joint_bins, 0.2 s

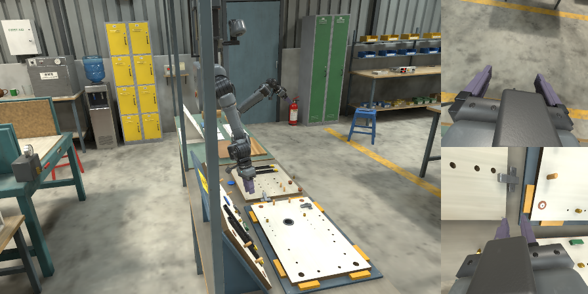R joints 19 -3 105 116 -34 -104 -92, 99 -622 76, 14 -15 -98, 30 -94 19, 27. L joints 24 5 -3 108 10 -88 -8, 640 277 287, 69 7 -72, 2 -100 -7, 94. Torso joints 499. Base. Camera -220 -1851 821, 14 92 -37, 99 -16 -4

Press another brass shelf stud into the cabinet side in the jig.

134 123 150 137 119 126 86 73 128 128 128 128 128 128 128 255 128 128 128 128
